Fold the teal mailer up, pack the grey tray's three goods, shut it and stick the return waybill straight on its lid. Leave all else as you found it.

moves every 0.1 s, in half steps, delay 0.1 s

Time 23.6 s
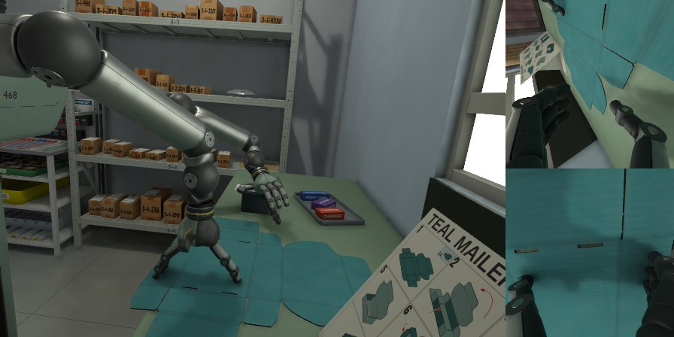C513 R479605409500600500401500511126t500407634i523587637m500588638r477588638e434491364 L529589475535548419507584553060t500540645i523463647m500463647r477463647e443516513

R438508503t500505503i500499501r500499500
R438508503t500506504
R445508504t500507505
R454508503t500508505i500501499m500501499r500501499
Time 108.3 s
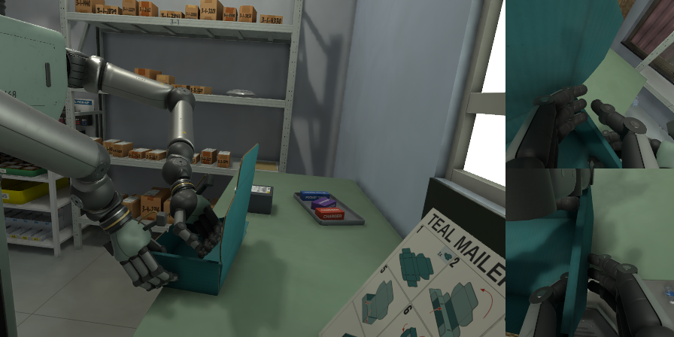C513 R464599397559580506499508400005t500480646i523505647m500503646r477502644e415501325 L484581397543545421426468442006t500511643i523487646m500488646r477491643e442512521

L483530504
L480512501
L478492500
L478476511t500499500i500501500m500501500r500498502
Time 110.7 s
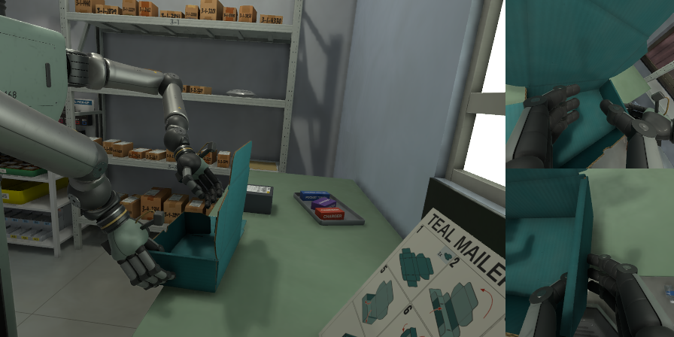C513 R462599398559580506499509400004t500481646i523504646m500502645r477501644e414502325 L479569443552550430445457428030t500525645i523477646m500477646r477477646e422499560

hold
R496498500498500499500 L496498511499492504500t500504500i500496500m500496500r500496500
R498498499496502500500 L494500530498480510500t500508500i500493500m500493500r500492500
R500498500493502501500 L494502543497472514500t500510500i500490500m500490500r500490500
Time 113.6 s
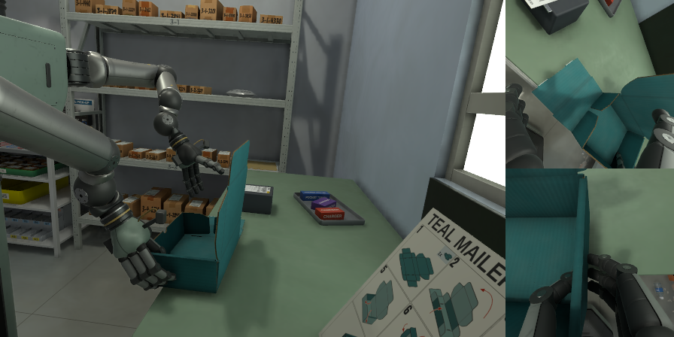C513 R463599397559581498495501400004t500481646i523504646m500503645r477501644e419503331 L475573485564575483548444432126t500598629i523403632m500403632r477404632e414491567

R497498497t500501500i500499500m500499500r500499500 L477528519499500497500
Rt500499500i500501500m500501500r500501500 L473536524
R498498499 L475536525499498497500
R498498499t500500499i500501500m500501500r500502500 L475536525499498497500
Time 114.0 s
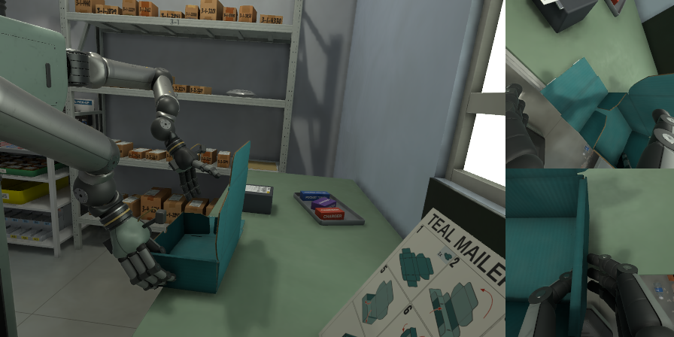C513 R463599397559581498495501400007t500479646i523505647m500503645r477502644e419503331 L471579488564575483548444433126t500598629i523403632m500403632r477404632e409495571

R498492499m500502500r500502500 L476536523499500497500
R500464506t500496499i500505499m500505500r500506500 L474534522497500497500
R502434512t500493499i500511500m500513501r500514502e513464512 L473534524
R503416514502500501500t500492499i500516499m500517501r500517502e513446512 L475534525499500497500
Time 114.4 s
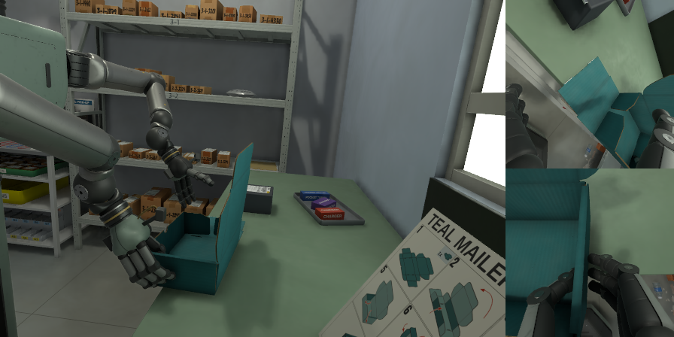C513 R463596397559581498496501400010t500477646i523507647m500506645r477504644e419501331 L466587493566573483547442434126t500598629i523403632m500403632r477404632e400500576

R506418513499496504500t500496500i500514500r500514502 L477534525500498496500
R508448512494486510500t500499500i500508500 L475536525
R512478513493478517500t500502500i500503501r500504501 L476536523499500497500
R513496516493472519500t500503500 L477534521497500497500
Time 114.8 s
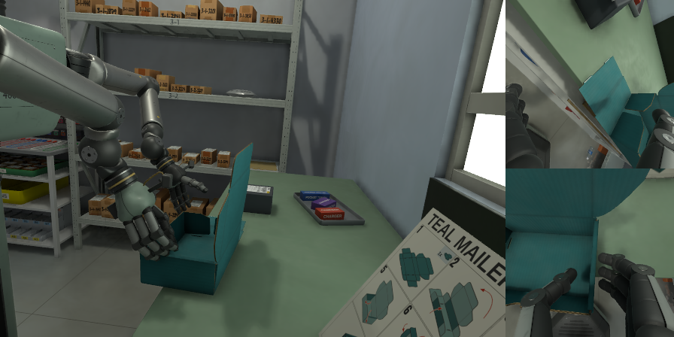C513 R464581401556583500501499400032t500471645i523522646m500521646r477521646e421490333 L461595499567572483547441434126t500598629i523403632m500403632r477404632e393503579

R515502521493470519500t500504499m500501500 L476534523e476520506
R515502523492470520500t500503500r500501500 L475534525500498496500
R515502523492472520500 L474536526
R516502526493472519500 L475536525499500497500
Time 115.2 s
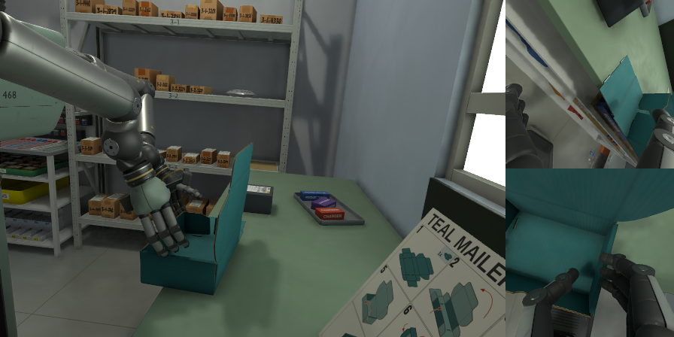C513 R467581405543590505523494403031t500474645i523523647m500523646r477524647e422488335 L456603505569571483546439435126t500598629i523403632m500403632r477404632e389507580

R519506527493470519500r500495499 L478536523497500497500
R519510527493470519500r500492499 L478536523
R517514526493472519500r500490499 L478534522499498497500e490522498
R512512520493472519500r500497500 L484520513
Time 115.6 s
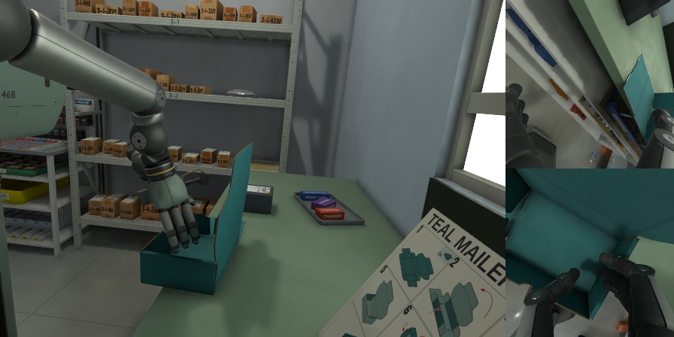C513 R471582410527596505545492411030t500475645i523523647m500523646r477525647e427486342 L451611510570569482545438436126t500598629i523403632m500403632r477404632e387510580

R509514516493470519500r500501500
R509538516493472519500r500502500
R509562521493472519500
R508570518493476517500
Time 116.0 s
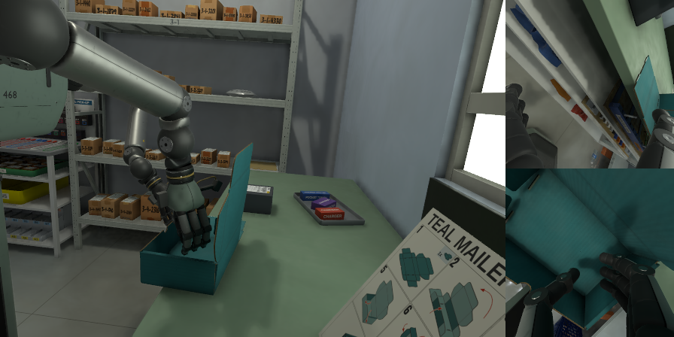C513 R473588415512599503564495423030t500475645i523523647m500523646r477523646e431488353 L449614512571568482545437436126t500598629i523403632m500403632r477404632e386512580

R504568510493482512500
R499552504496490505500 L498498499
R496534499
R497528497
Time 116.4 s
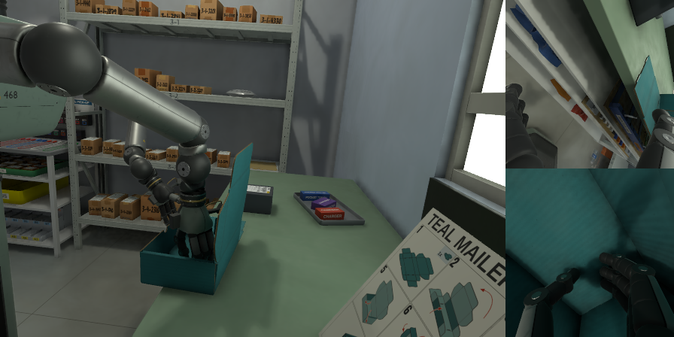C513 R474601418501600500574499433029t500476644i523523647m500523646r477523646e435495365 L449614512571568482545437436126t500598629i523403632m500403632r477404632e386512580

Rt500498501
hold
Rr500499501
Rt500500501i500499500r500500501
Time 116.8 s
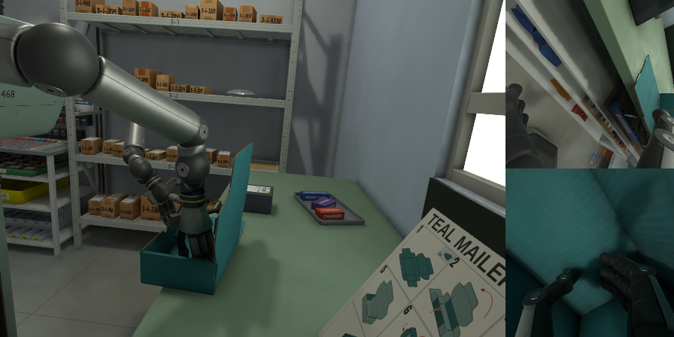C513 R474601418502600500575499433029t500476644i523523646m500523646r477523646e435495365 L449614512571568482545437436126t500598629i523403632m500403632r477404632e386512580

Rt500505500i500497500m500498500r500498500
Rt500509498i500495499m500496499r500496499 L503498499
hold
Rm500496499
R498526495 L501500498
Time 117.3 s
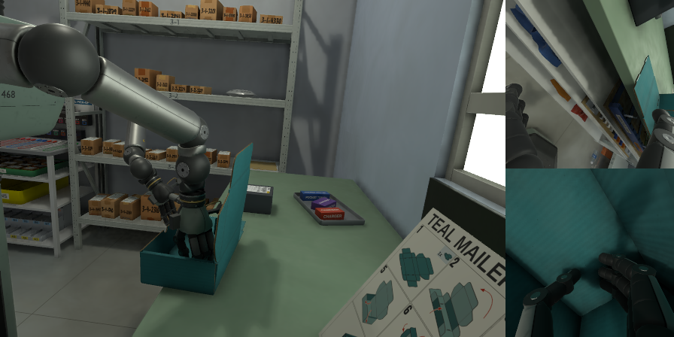C513 R474602418502600500575499434024t500478643i523522645m500520645r477522645e435495365 L449614512571568482545437436126t500598629i523403632m500403632r477404632e386512580

hold
Rt500506499m500499500
Rt500505500i500497500r500499501 L501512496500502500500t500497503i500503501m500504502r500504502
L504538491500504500500t500494505i500507503m500507504r500507504
Rt500504500m500500501 L503556488t500491508i500509506m500510507r500510507
Ri500498500 L500558485t500489508i500510507m500511507r500511507
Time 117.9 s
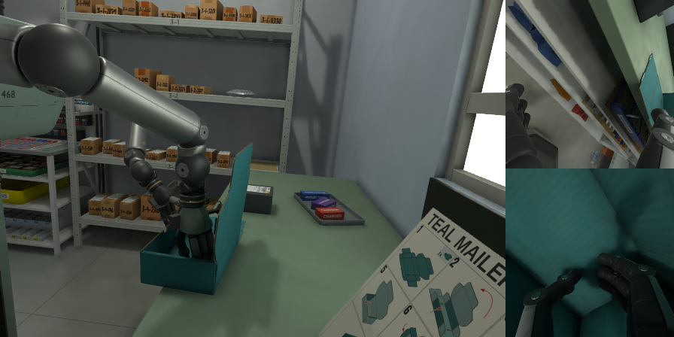C513 R474602418502600500575499433022t500479643i523521645m500519645r477521645e435496365 L449618511571568481544437436126t500596631i523407634m500407634r477407634e388515578

Rt500503500 L509540484t500488509i500511508m500511508r500512508
Rm500501501 L528514483t500487508i500512507m500512507r500512507
Rt500502501i500499501m500502501r500500501 L543496485t500487507i500512506m500512506r500511506
Rt500501501i500500501 L544490487501500503500t500487504i500512504m500512503r500511503
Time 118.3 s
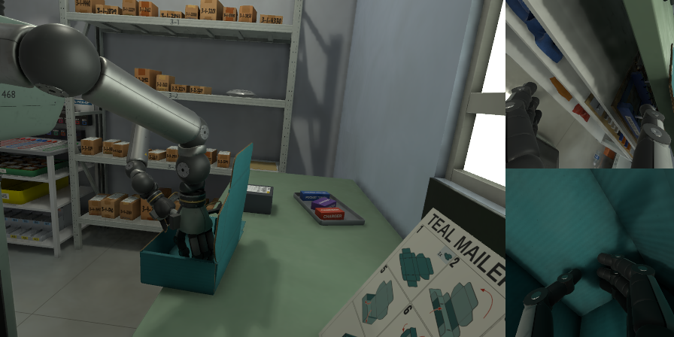C513 R474602418502600500575499433022t500479643i523520645m500519645r477521645e435495365 L452627508571568481543437436126t500584640i523419642m500419643r477420643e394522574

L532484489t500490503i500509503m500510502r500510502
Rt500500501 L519474490t500495501i500508501m500509501r500510501
Ri500501501m500503501r500501501 L512462496503506499500i500509500m500509500r500509500
L516450502507514494500t500497500i500510500m500510500r500510500
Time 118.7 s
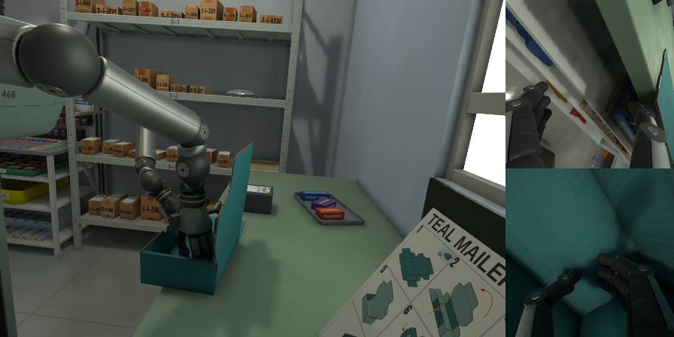C513 R474601418502600500575499433022t500479643i523520646m500519645r477521645e435495365 L459623506570569481544437436120t500571645i523431647m500433647r477434647e396520574

Rt500499501 L523442501508520490500t500495500i500510500m500511500r500510500
L529440497508522490500t500493499i500511500m500511500r500511500
L529442492510522491500t500492499i500511500m500511500r500511500
L525442486511524494500t500491499i500511500m500511500r500511500e491464512
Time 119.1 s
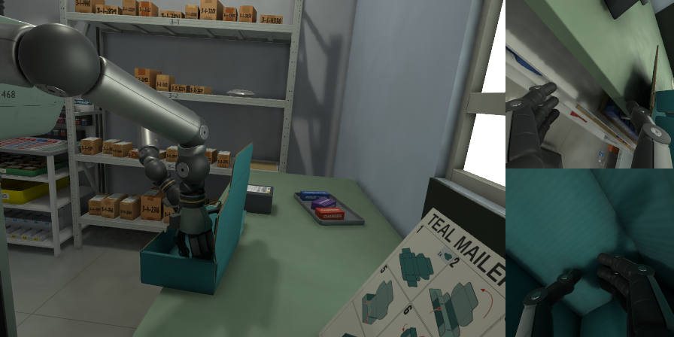C513 R474602418502600500575498433022t500479643i523520646m500519645r477521645e435495365 L464612507571566475531439427101t500564646i523444647m500446647r477446647e392512578

L525440480512526492500t500491499i500511500m500511500r500511500
L525442475512528492500t500491499i500512500m500512500r500512500
L520446471511530494500t500491500i500512500m500512500r500512500
L522446466514532493500t500490500i500511500m500512500r500512500
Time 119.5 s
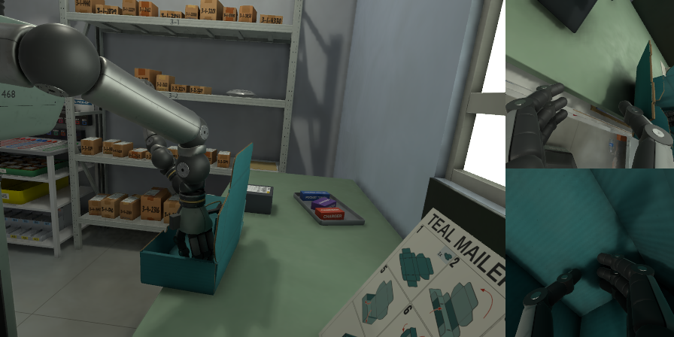C513 R474602418502600500575498433022t500479643i523520646m500519645r477521645e435495365 L468600503569564467512445417076t500553645i523457647m500460647r477460647e390506580

L519452462514530493500t500489500i500510500m500512500r500512500
L518452455515528495500t500490500i500510500m500505500r500505500
L515458452516526498500t500490500i500505500m500505500r500505500
L514464449519524497500t500490500i500505500m500503500r500503500
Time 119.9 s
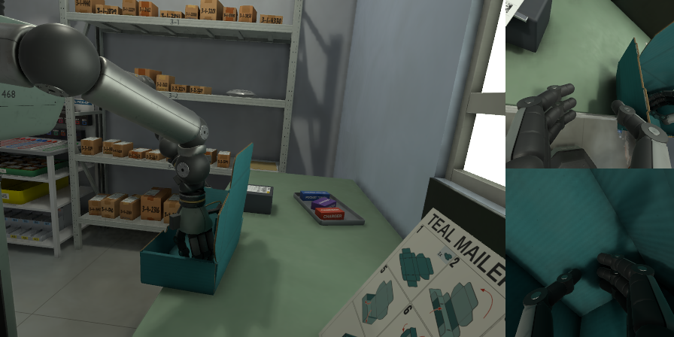C513 R474602418502600500575498433022t500479643i523520646m500519645r477521645e435495365 L473588495564565459490454412052t500542645i523470647m500472647r477473647e391502580

L513468447520522497500t500489500i500504500m500503500
L512474449522518498500t500498500i500501500m500501500
L511478451520516499500t500493498i500505499m500505499r500505499e555486475
L509482452518516499500t500484495i500510497m500509497r500509497e555486470
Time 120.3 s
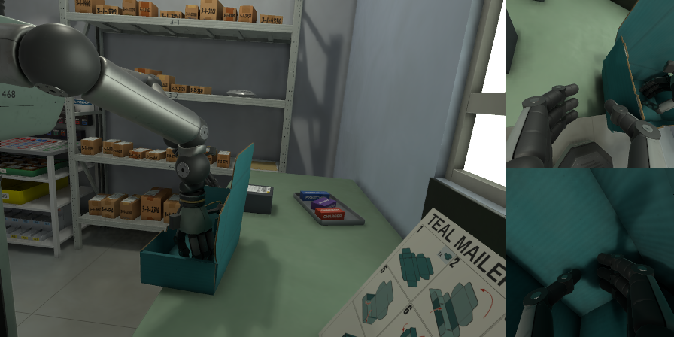C513 R474602418502600500575498433022t500479643i523520646m500519645r477521645e435495365 L475581484558570458474467409039t500532645i523475647m500475647r477475647e400501576

L503486449515508500500t500476492i500514496m500513496r500513496e558488463
L493492441514494501500t500482494i500509498m500508498r500508498e571496446
L490498440514484501500t500507503i500493502m500493502r500493502e582500436
L489506446512482503500t500516507e580496429
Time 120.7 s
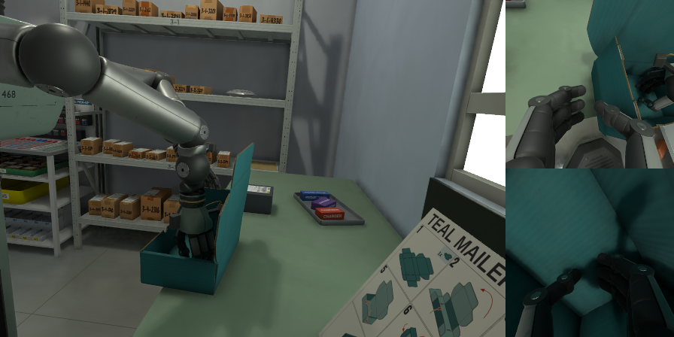C513 R474602418502600500575498433022t500479643i523520646m500519645r477521645e435495365 L476578473556574464469478408009t500513639i523486644m500486643r477486644e413498568

L493512454512482503500t500518506r500491502e578496419
L494516461514480503500t500513504i500496501m500496501
Rt500500501 L493520463512478507500t500511503
L494526465509476510500t500511503
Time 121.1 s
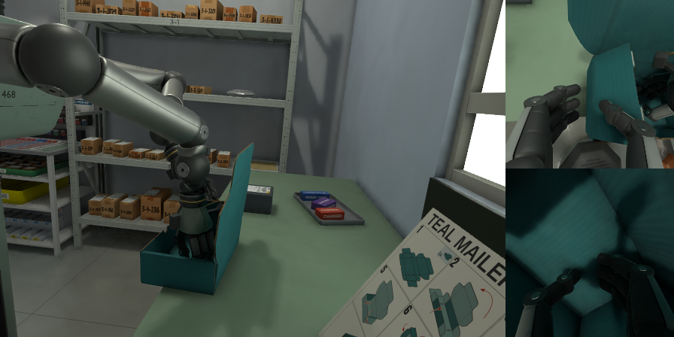C513 R474602418502600500575498433023t500479643i523520646m500519645r477521645e435495365 L474580464559578479482487403029t500523644i523477646m500477646r477477646e430498551

L496530473508476512500t500510502
L499530482507478514500
L499530491506480513500t500504500
L501528496504484512500t500501500e516502461
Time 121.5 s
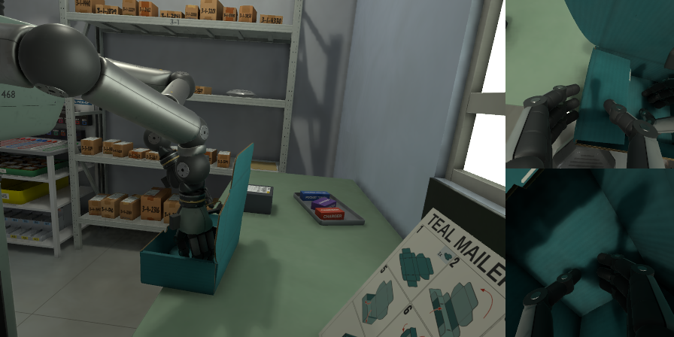C513 R474602418502600500575498433023t500479643i523520646m500519645r477521645e435495365 L473585459555583493499492400038t500532647i523476647m500476646r477476646e440499533

L501520498503488510500t500498499r500501500e512496475
L500510500t500490497i500503499m500502499r500503499e505498487
Lt500484496i500505499m500505499r500507499e501500496
Lt500479494i500508498m500508498r500510498
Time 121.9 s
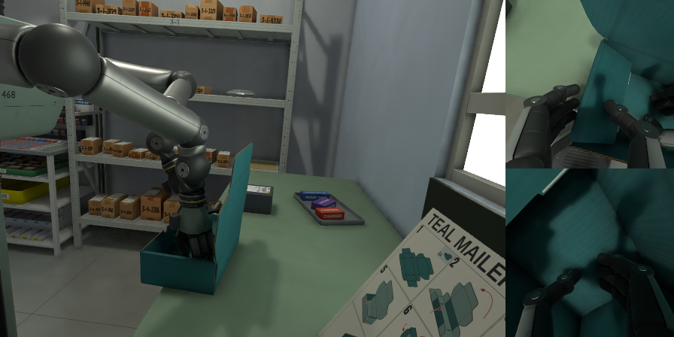C513 R474602418502600500575498433023t500479643i523520646m500519645r477521645e435495365 L473588458551586498508493401038t500532646i523477646m500477646r477473647e442498527

Lt500483495
Lt500489497m500505499
Lt500495498i500502500
Lt500497500i500500501m500504500r500508499
